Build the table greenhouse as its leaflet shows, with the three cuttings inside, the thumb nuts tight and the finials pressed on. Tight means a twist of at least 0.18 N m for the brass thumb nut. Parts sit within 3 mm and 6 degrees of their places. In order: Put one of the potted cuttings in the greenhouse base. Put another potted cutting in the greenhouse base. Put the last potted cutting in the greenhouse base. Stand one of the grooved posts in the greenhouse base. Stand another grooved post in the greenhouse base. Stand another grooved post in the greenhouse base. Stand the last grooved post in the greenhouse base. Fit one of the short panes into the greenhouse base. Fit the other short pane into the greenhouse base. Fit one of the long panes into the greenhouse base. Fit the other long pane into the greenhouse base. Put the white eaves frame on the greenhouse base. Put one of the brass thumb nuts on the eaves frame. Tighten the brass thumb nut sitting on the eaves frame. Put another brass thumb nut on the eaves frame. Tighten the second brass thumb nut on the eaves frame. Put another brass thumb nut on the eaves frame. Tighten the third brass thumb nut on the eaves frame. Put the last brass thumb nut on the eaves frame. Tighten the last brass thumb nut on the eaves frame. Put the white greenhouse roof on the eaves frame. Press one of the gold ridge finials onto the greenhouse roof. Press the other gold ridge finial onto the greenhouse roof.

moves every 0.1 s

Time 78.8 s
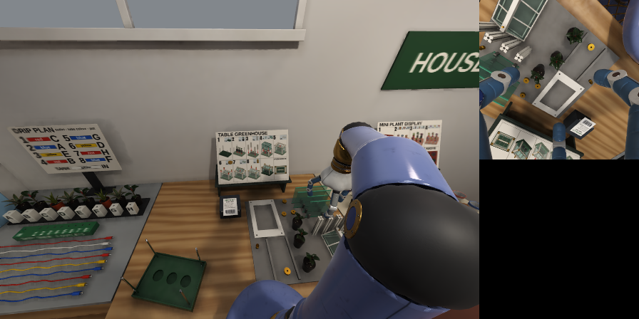C535 R574615340499600499402499478091t500442647i545526647m455526647e539538269

R500551483501496499500t500508500i492495500m508495500
R499550482500497500500t500508500i496498500m504498500
R500551483500497500500t500508500i497499500m503499500
R500551483500496500500t500500499
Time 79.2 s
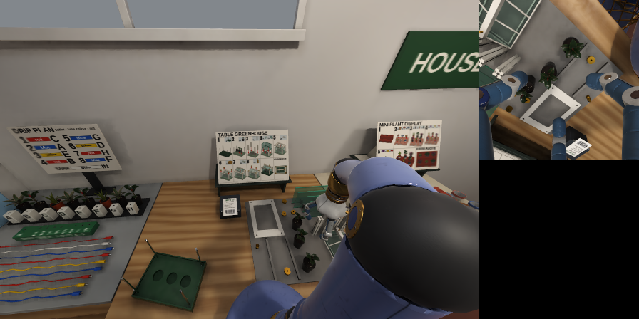C535 R574638333499600500404499473074t500452647i538522647m462522647e539538269

R499550482500496499500t500507499i488493498m512493498
R499548483500497499500t500502500i499499500m501499500
R500544485500497500500t500505500
R500534489
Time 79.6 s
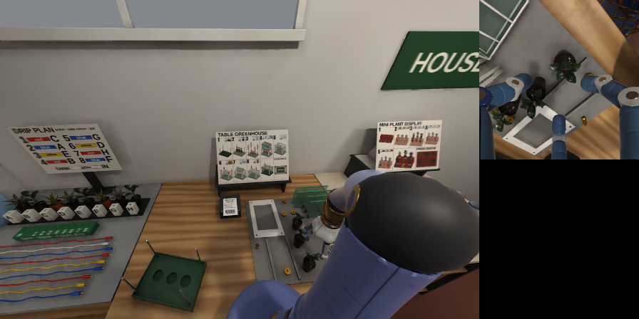C535 R574659325499600499405499468065t500456647i534519647m466519647e544539276

R500523492501499499500i503502500
R500512495501499499500
hold
hold
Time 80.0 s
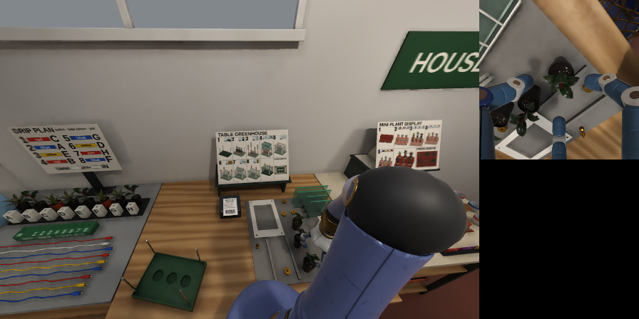C535 R574666323500600500406500467068t500458646i536521647m464521647e545540279

hold
R498511500
R496523500
R496530500
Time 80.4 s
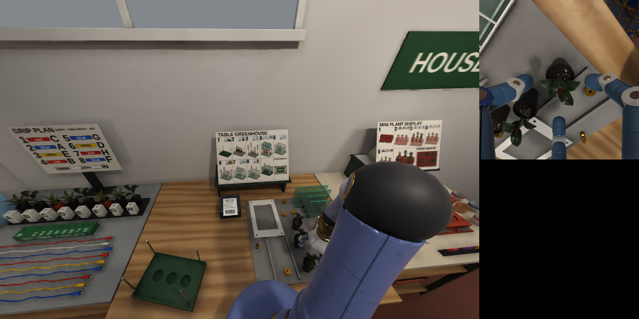C535 R573672323500600500406500467068t500458646i537521647m464521647e547541283

R497531500
R499531500
R500530500
R500525500
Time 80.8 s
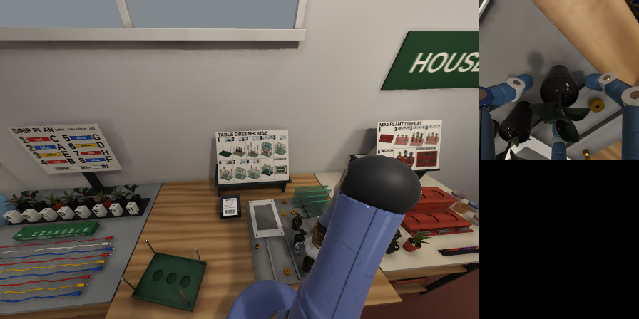C535 R572686323500600500406500467068t500458646i537521647m464521647e554547295

R499519499
R499510499
R500503500
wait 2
Rt500505500i495497500m505497500
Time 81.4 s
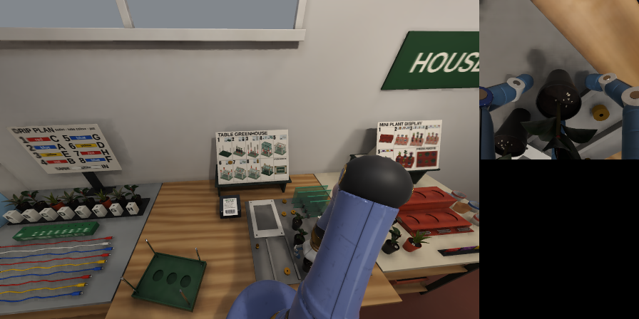C535 R572689323500600500406500467068t500458646i537521647m464521647e557550300

hold
Rt500505500m505497500
Rt500505500i495497500m505497500
Rt500505500i495497500m505497500
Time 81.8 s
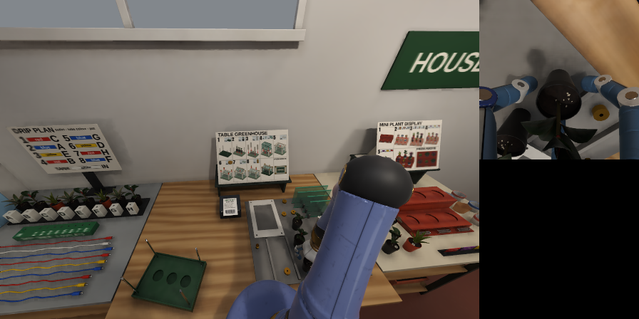C535 R572689323500600500406500467056t500464646i532518647m470517647e557550300

Rt500505500i495497500m505497500
Rt500505500i495497500m505497500
Rt500505500i495497500m505497500
Rt500502500i495497500m505497500
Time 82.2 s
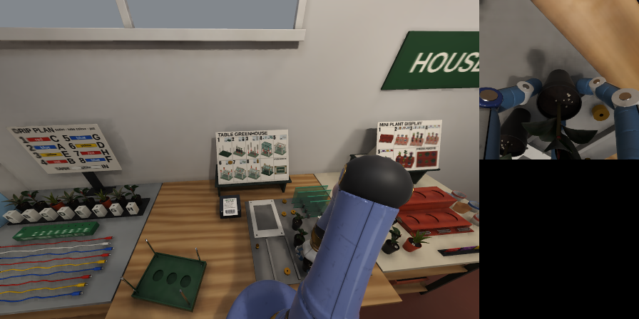C535 R572689323500600500406500467044t500469647i526515647m475514647e557550300

Rt500499500i500500499m505497500
Rt500504499i495497498m505497498
Rt500510497i488493495m511494495
Rt500515495i482490493m516491492
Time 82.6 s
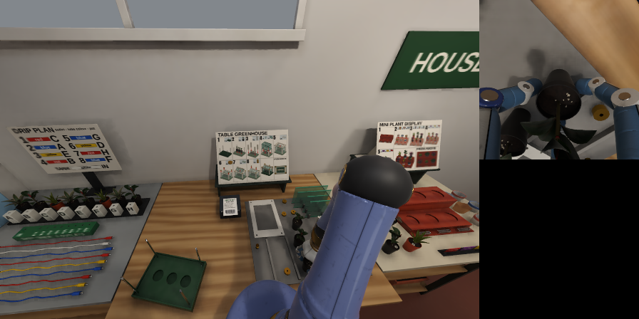C535 R572689323500600500406500467041t500469647i526515647m477513647e557550300

Rt500515495i482490492m516491492
hold
hold
R500486500
